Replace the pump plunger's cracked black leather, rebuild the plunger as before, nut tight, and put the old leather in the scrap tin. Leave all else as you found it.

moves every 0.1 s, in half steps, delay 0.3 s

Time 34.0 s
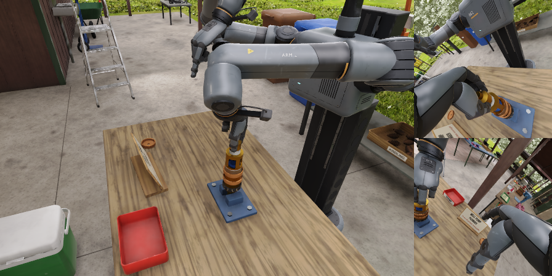C535 R499572444500600500416500445071t517487622i529605624m506544575r487540567e507565536 L519600387499600500490500401022t517472623i525434625m506433624r487460559e599546375

L500498500499394502500t501484495
L500498500499396502500e578444504
L500498500501406502500r500499499
L500498500501416502500t501485496
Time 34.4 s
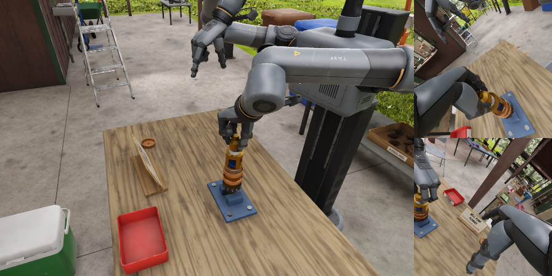C535 R499572444500600500416500445071t517487622i529605624m506544575r487540567e508564536 L519600387500600500563500422022t517472623i525434624m506433624r487459558e620542366

L500498500500422500500t501486496m500508497r500499499e519434536
L500498500500426500500t501487497i499508498
L500498500500428500500t501488497
L500498500500426500500i499507498m500507498e495476519
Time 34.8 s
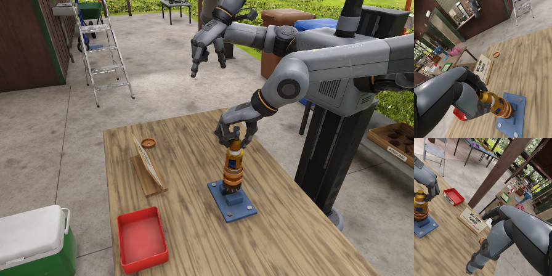C535 R499572444500600500416500445071t517487622i529605624m506544575r487540567e507564536 L519600388499600500597501476023t517472623i525434625m506433624r487458557e629529371

L500498500500418500500e489510495
L500498500499410502500
L500498500499402502500t501489497
L500496500500396500500
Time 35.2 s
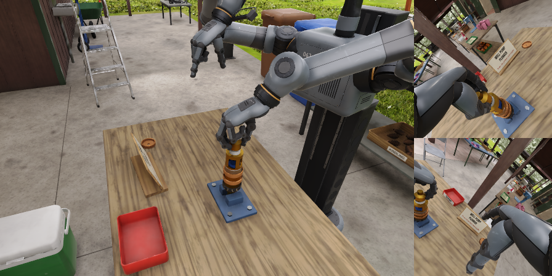C535 R499572444500600500416500445071t517487622i529605624m506544575r487540567e507564536 L519600388500600500597500523023t516473623i525434625m506433625r486458557e628522377

L498496499500394500500e422478552
L498496499500394500500
L500496500500394500500e416496560
L500496500500394500500t502487496
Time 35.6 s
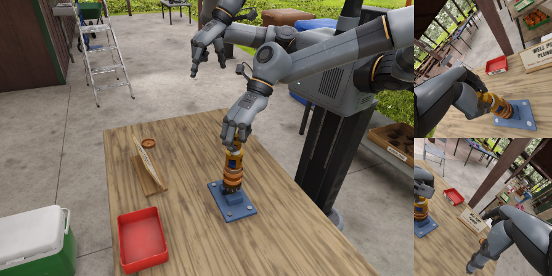C535 R499572444500600500416500445071t517487622i529605624m506544575r487540567e507564536 L519600388500600501557500582023t517473623i525434625m506433625r486458557e618521380

L500496500500396500500
L500496500500396500500e428524553
L500496500500394500500t502485496m500507497
L500496500500400500500t501488498i500505499m500506498e441540536
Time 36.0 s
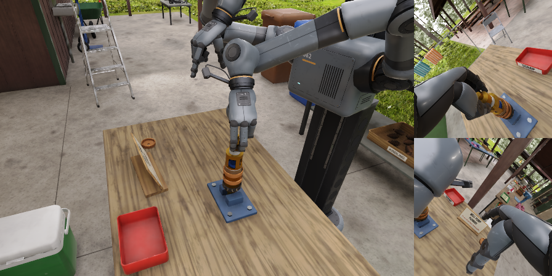C535 R499572444500600500416500445071t517487622i529605624m506544575r487540567e507564535 L519600387499600501472499596023t516473623i525434624m506433625r486458557e597522394

L500496500500430500500t500496499i500502499m500502499
L502496501500464500500t500501500i500500499m500499500
L502496501500494500500t500502500i500499500
L500498500500520500500t500502500i500498500m500499500
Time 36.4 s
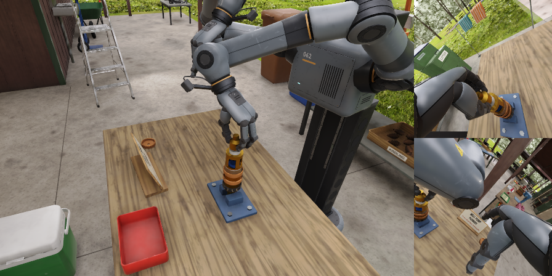C535 R499573443500600500416500445071t517487622i529605624m506544575r487540567e507564535 L519600387499600500418499557023t516473623i525433625m506432625r486458557e585529402

L500498500500556500500t500502500i500498500m500498500
L502498501500588500500t500506500i501494500m500493500r500501502
L502500501500602500500r500501505e563452473
L502500501500604500500i500495500r500501505
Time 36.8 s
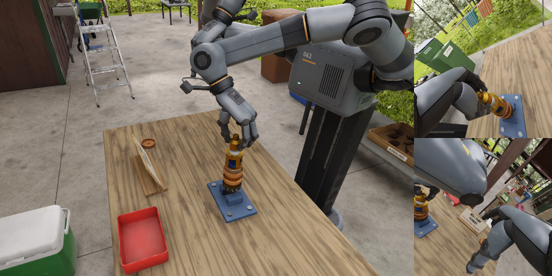C535 R499572444500600500416500445071t517487622i529605624m506544575r487540567e507564536 L519600387499600500422499562027t516475623i525432624m506431625r486458557e585529402

L502500501500606500500r500501506
L502500501500606500500r500501505e582480449
L502502501502604501500r500501504
L502502501501604502500m500501500r500500503e586506440
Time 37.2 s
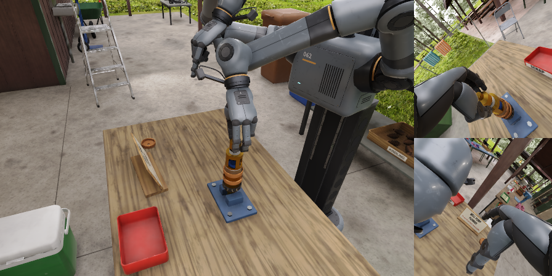C535 R499572444500600500416500445071t517487622i529605624m506544575r487540567e508564536 L519600388500600500495500600039t516481623i526426624m506424625r487459562e601519394

L502502499501604502500t501500501
L502500499500604500500
L503502497500600500500e564530453
L501500496502594501500
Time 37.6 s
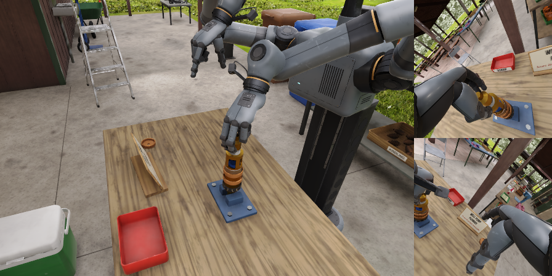C535 R499572444500600500416500445071t517487622i529605624m506544575r487540567e507564536 L519600388499600500567500574039t516481623i526425624m506425625r487460566e618520382

L501500496502586501500
L499500496501580502500e521552462
L499502496500578500500e509574453
L500502494500580500500e494586453
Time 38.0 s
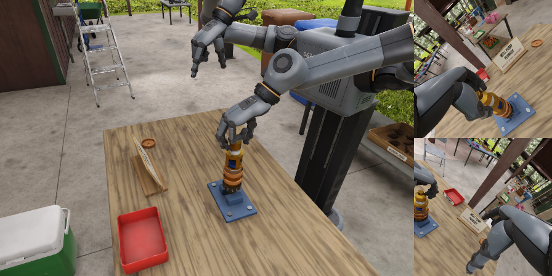C535 R499572444500600500416500445071t517487622i529605624m506544575r487540567e507564536 L520600388500600500599500513039t517481624i526425624m506425625r487460567e629526373

L499502496500582500500e479586461
L501502496500588500500
L501502498501598498500
L498500501501604498500
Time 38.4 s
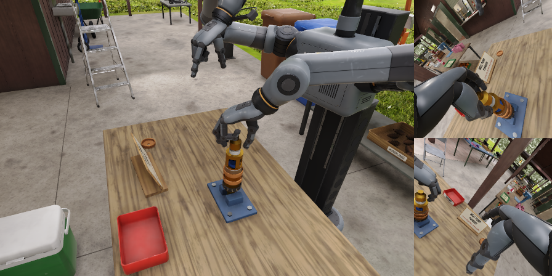C535 R499572443500600500416500445071t517487622i529605624m506544575r487540567e507564536 L519600387499600500590501455039t517481624i526425624m506425625r487460567e628542364

L498502501501608498500
L498502499500608500500e400532533
L500502500498606499500
L499500502496606499500e399508560
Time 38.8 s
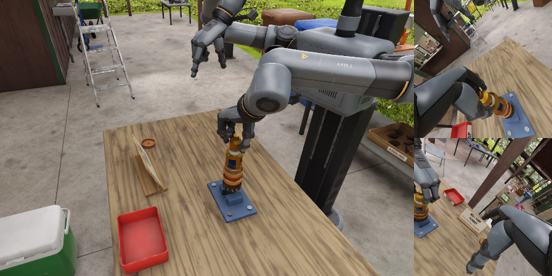C535 R499572444500600500416500445071t517487622i529605624m506544575r487540567e507564536 L519600387499600501535501406039t517481624i526425624m506425625r487460567e613554365

L499500502497606497500
L499498502497594497500e420494568
L499500504497574497500e443464567
L501500502496562499500e455434575
